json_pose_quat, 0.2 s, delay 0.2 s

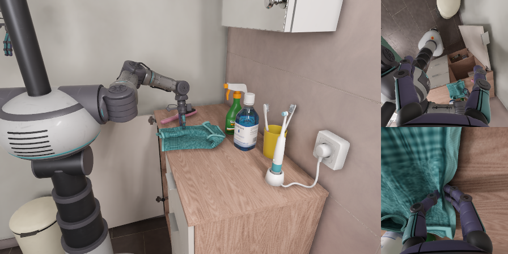R 326 -377 844, -18 -3 -98, 97 15 -18, 3, tips 0 -10 98, 8 3 99, -8 4 99. L 262 170 1188, 0 0 -100, 94 -34 0, 83, tips 0 50 96, 8 -49 97, -8 -49 97. Camera -618 -322 1290, 90 -8 -43, -10 -100 -1
{"right": {"position": [0.326, -0.377, 0.844], "rotation": [0.060, -0.649, -0.755, 0.071], "gripper": 0.003, "thumb": [0.000, -0.010, 0.098], "index": [0.008, 0.003, 0.099], "middle": [-0.008, 0.004, 0.099]}, "left": {"position": [0.262, 0.170, 1.188], "rotation": [0.002, 0.820, 0.572, 0.000], "gripper": 0.083, "thumb": [0.000, 0.050, 0.096], "index": [0.008, -0.049, 0.097], "middle": [-0.008, -0.049, 0.097]}}

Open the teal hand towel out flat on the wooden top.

{"right": {"position": [0.321, -0.378, 0.871], "rotation": [0.056, -0.649, -0.755, 0.069], "gripper": 0.000, "thumb": [0.000, 0.026, 0.063], "index": [0.008, -0.026, 0.074], "middle": [-0.008, -0.025, 0.074]}}
